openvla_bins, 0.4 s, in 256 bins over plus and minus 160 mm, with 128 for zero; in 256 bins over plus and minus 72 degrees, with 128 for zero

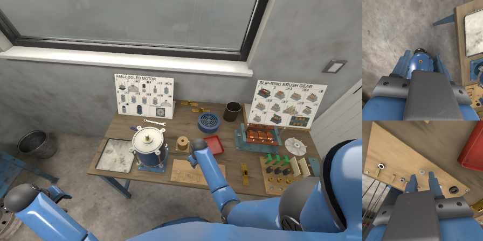R 87 257 934, 0 60 80, 79 -49 37, 30. L -498 342 656, -14 52 84, 58 -64 49, 58. Base. Head -13 53. Camera 953, 0 -61 -80

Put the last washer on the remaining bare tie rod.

128 134 135 128 128 128 81 128 128 128 128 128 128 156 128 128 128 128 128
